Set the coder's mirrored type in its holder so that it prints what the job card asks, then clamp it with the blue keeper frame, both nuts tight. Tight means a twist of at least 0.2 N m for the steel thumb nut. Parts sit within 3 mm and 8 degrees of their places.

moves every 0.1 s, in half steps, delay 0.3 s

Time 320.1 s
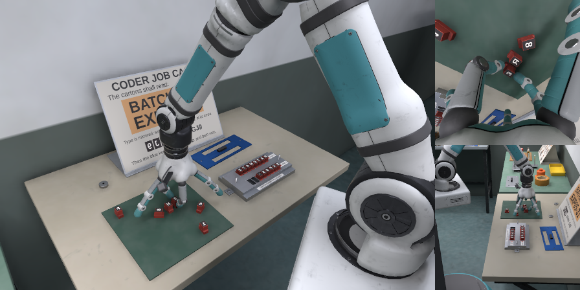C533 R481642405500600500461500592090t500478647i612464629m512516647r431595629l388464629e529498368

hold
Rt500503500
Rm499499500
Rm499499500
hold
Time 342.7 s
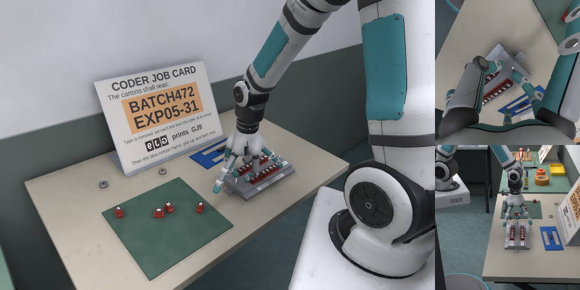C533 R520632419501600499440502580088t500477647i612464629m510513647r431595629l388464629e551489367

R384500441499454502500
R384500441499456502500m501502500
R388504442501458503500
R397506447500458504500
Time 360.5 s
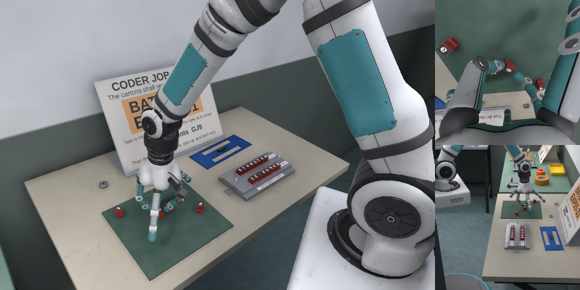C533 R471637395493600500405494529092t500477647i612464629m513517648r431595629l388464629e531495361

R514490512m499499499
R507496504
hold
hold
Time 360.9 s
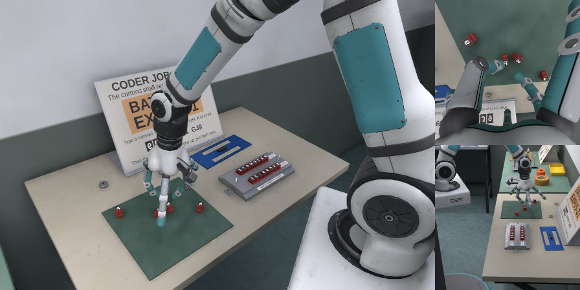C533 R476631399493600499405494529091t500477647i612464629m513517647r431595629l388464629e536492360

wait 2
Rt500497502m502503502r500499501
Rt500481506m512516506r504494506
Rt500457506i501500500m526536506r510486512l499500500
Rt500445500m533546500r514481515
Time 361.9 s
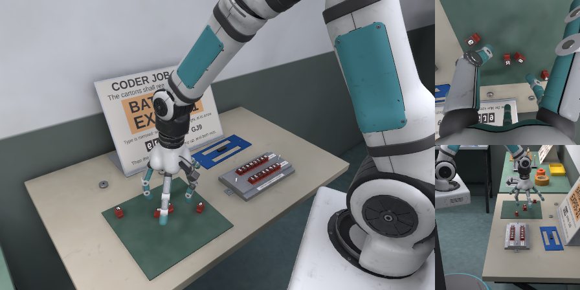C533 R476631399493600499405494529143t500428652i613463629m540555653r442580642l387463629e536492360

Rt500499499
R511500519500502500500t500507500m499498500r502497500
R527502554500510500500t500511500m496495500r504494500
R542506586498516499500t500512500m494492500r506492500
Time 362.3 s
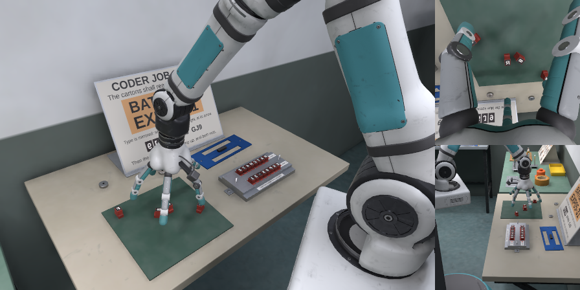C533 R476631399493600499405494529158t500409647i613464629m552572647r447573647l387464629e536492360

R552506606499520497500t500510500m494492500r506492500
R559508616500522496500t500507500m494492500r506492500
R560506619500522496500t500505500m494492500r506492500
R561508617500522496500t500504500m494491500r506492500
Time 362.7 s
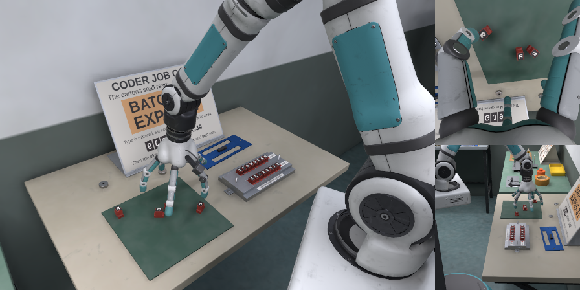C533 R482632412494600499407495537144t500422647i613464629m547565647r452565647l387464629e537494368

R559508616502522496500t500505500m494491500r506492500
R559508616502524496500t500506500m494491500r506492500
R559506616502524496500t500507500m494491500r506492500
R558508613502522496500t500508500m493491500r506491500
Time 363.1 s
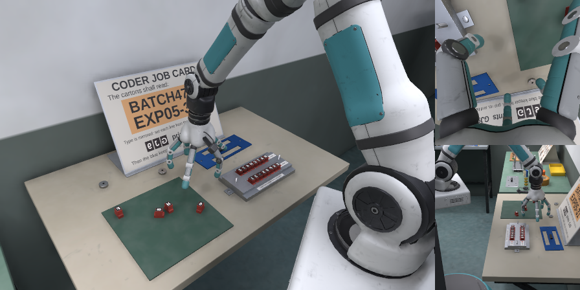C533 R495634438497600499415498552122t500429647i613464629m540555647r460556647l387464629e540500381

R553510609502520496500t500508500m493491500r506491500
R545514589501518498500t500508500m493491500r507491500
R533518561501512498500t500508500m493491497r507491499
R518516531503506499500t500508500m493491493r507491495
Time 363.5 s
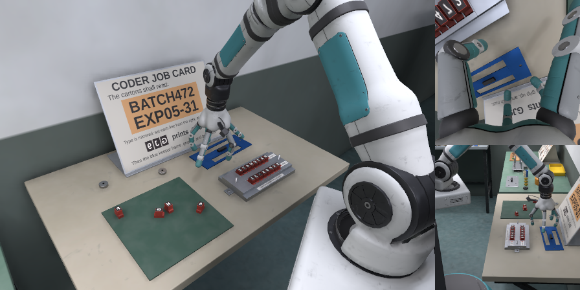C533 R507636463499600499425500566100t500438647i613464629m533544647r467546647l387464629e543510394

R506508510503502499500t500509500m493491490r507490491
Rt500510499m494491489r507491489
R499498497t500511494m494492492r506492490
Rt500511491m494492496r506492494
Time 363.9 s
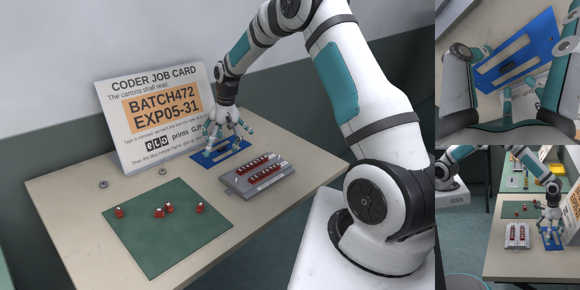C533 R513640475500600499430500571073t500448647i613464629m524533642r475534644l387464629e544515400

Rt500511488m494492498r506492497
Rt500510491m497495499r504495499
Rt500510495m497495500r503496500
Rt500508498m498497500r503496500
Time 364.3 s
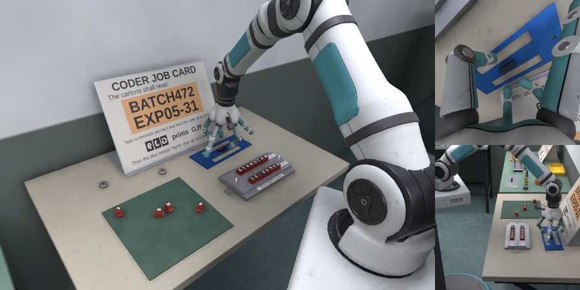C533 R513640475500600500430500571047t500462640i613464629m516522633r483524633l387464629e544515400

R500496496t500506499r502497500
Rt500505500
Rt500505500
Rt500503499i499500500m498498499r501498499l501500500
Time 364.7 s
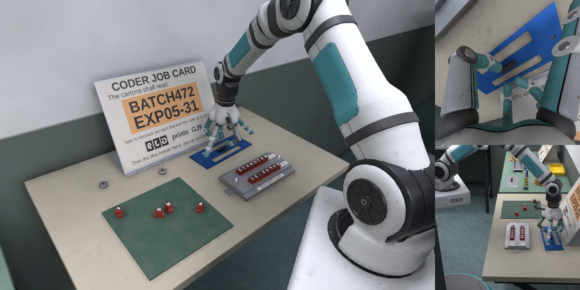C533 R513640475500600500430500571030t500474633i613464629m513517633r487518633l387464629e544515400

Rt500501500i500499500m499500500r500499500l500499500
Rm500501500
Rt500500501i501500499l499500499
Rm501500500r500501500
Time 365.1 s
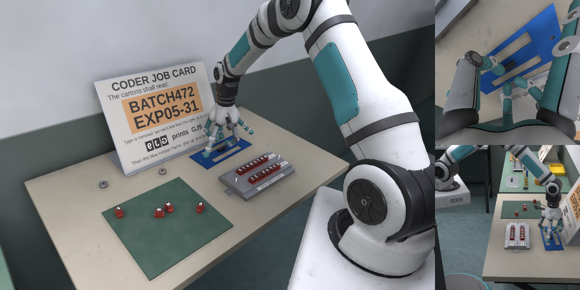C533 R513640475500600500430500571025t500479633i612463629m512517632r488516632l388463629e544515400

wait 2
R501516498
R500532500
R500538500
R501528498
R502516496
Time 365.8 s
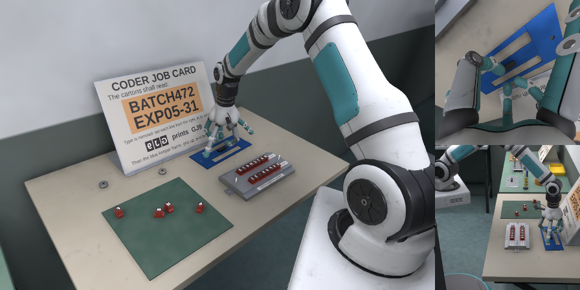C533 R513642475500600500430500571025t500479633i613464629m512516632r488517632l387464629e544517401

hold
hold
hold
Rt500504500m498498500r502497500
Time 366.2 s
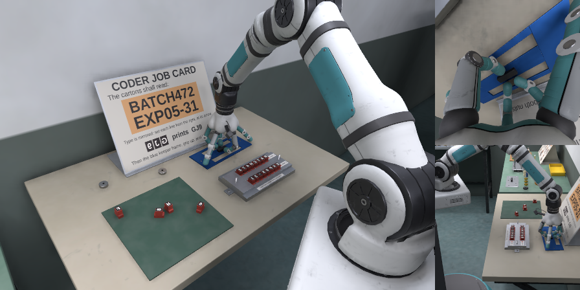C533 R513648475500600500430500571025t500479633i613464629m512516632r488517632l387464629e543519403

Rt500505500m497496500r503496500
Rt500505499
Rt500505500m497496500r503496500
Rt500505500m497496500r503496500
Rt500505500m497496500r503496500
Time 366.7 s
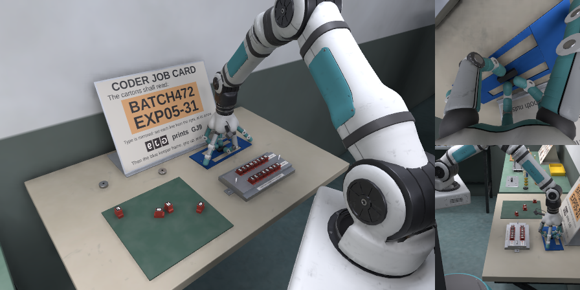C533 R513648475500600500430500571018t500483633i613464629m510514633r490514633l387464629e543519403

Rt500501499m500499499r500499499
Rt500503497i498500502m498497497r501497497l502500502
Rt500506494i495501504m497495494r503494494l505501504
Rt500508494i494502505m496493494r504493494l506502505
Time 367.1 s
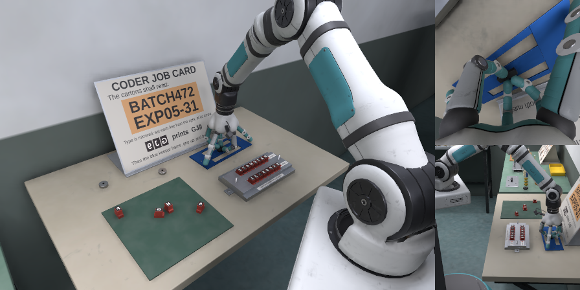C533 R513647475500600500430500571011t500487633i613464629m508512634r492512634l387464629e543519403

Ri494502505l506502505
Ri494502505l506502505
Ri494502505l506502505
Ri494502504l506502504
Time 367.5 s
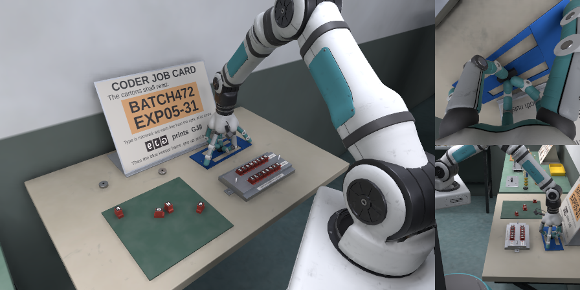C533 R513648475500600500430500571011t500488632i607465634m507512632r493512633l393465634e543519403

Ri494502504l506502504
Ri503499498l497499498
Ri503499498l497499498
hold
Ri503499498l497499498
hold
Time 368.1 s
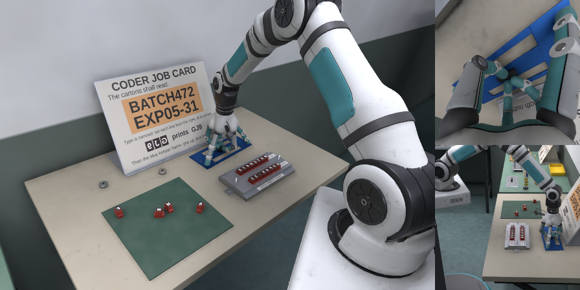C533 R513648475500600500430500571010t500488632i604466636m507512632r493512633l396466636e543519403

Ri503499498l498499498
Ri503499498l497499498
hold
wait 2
R501488498
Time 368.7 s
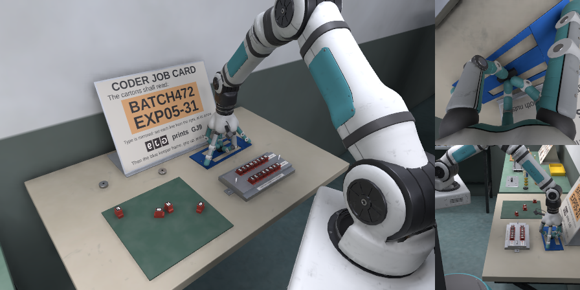C533 R513648475500600500430500571010t500488632i608465633m507512632r493512633l394465635e543519403

R501478498
R501466498
R502460496
R502448496
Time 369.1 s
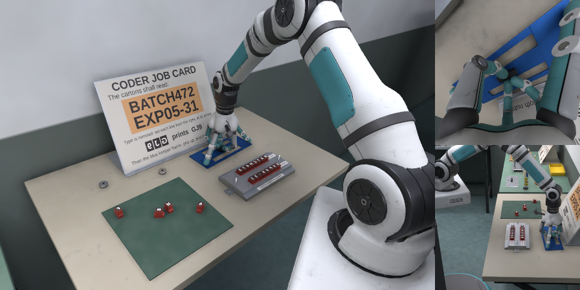C533 R513646475500600500430500571010t500488632i609464632m507512632r493512633l392465634e543518402

R506442492
R524454469
R544474448500502500500
R555486434500504500500
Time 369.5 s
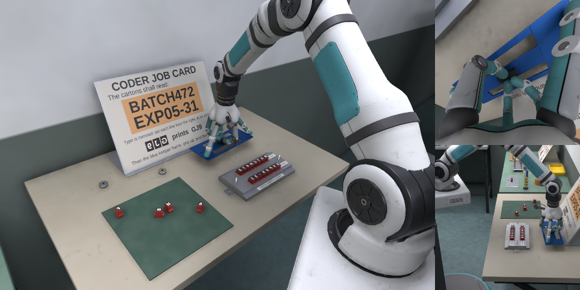C533 R513636474500600500430500571010t500488632i609464632m507512632r493512633l392465634e545512398

R560494427500506500500
R562496424
R562498424498504499500
R560498427498504499500
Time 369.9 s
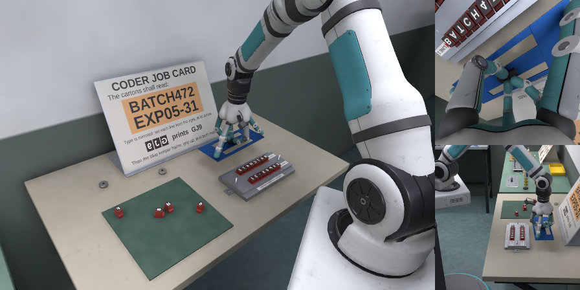C533 R524633461500600500432499573010t500488632i609464632m507512632r493512633l392465634e551502389

R556500432500504500500
R545504444500504500500
R530510461
R516508481
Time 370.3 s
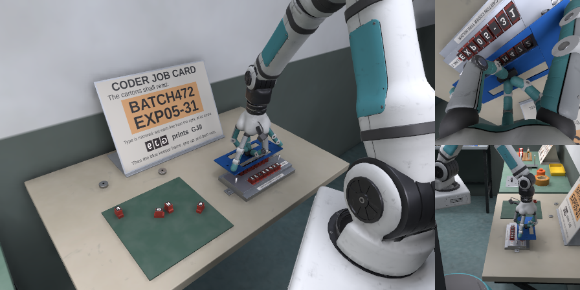C533 R537633446500600500434499575010t500488632i609464632m507512632r493512633l392465634e557494380

hold
hold
hold
hold
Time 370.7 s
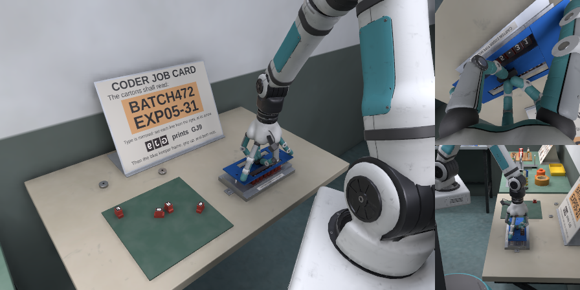C533 R541635441500600500435500576010t500488632i609464632m507512632r493512633l392465634e559493378

hold
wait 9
R503500499499502497500
R503502499
R503504499
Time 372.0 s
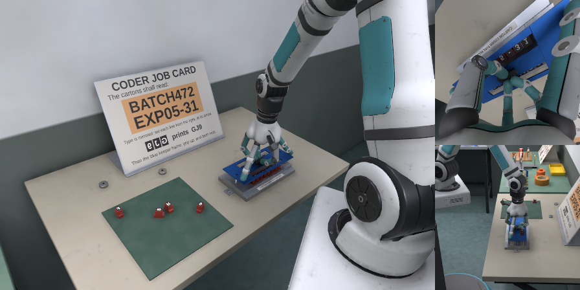C533 R541635441500600500435500576010t500488632i609464632m507512632r493512633l392465634e559493379

R503504499
R501504498
R501504498
R501506498
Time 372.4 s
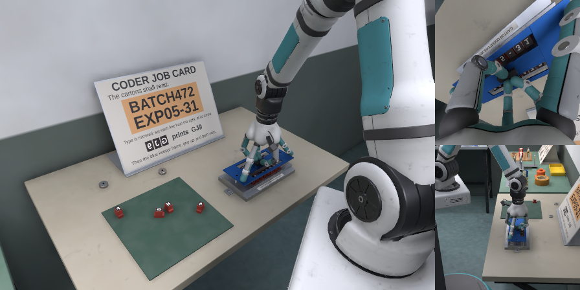C533 R541636441501600499435501576010t500488632i609464632m507512632r493512633l392465634e558494380

R501506498
R501506498
R501506498
R503506499
